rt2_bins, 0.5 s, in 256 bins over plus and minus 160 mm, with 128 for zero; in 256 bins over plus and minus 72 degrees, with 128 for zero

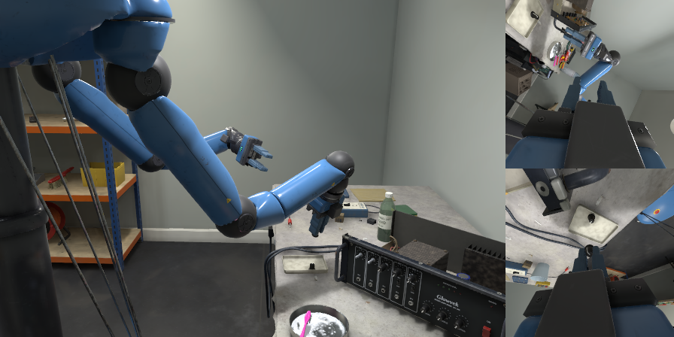R 595 -225 888, 7 35 -93, -100 6 -6, 13. L 606 3 1038, -17 -97 -17, 27 -21 94, 34. Base. Camera -277 -909 1393, 65 71 -28, 74 -67 0

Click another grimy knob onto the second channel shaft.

0 104 107 151 151 132 100 255 128 128 128 128 128 128 162 128 128 128
